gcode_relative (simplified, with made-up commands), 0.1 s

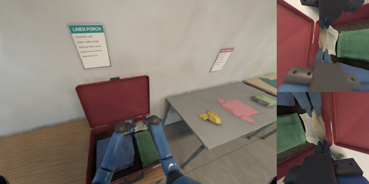R 620 -67 184, 55 18 -82, 78 25 58, 8. L 589 32 181, 60 -39 -70, -79 -17 -58, 8. Base. Head 0 38. Camera 118 0 916, 79 0 -62, 0 -100 0

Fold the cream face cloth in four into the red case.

T1 G91 G1 X-5.2 Y-1.7 Z-4.8 A0.2 B-0.7 C0.0 S4.9
T2 G91 G1 X-5.1 Y-1.4 Z-4.4 A0.2 B-0.8 C0.1 S4.5
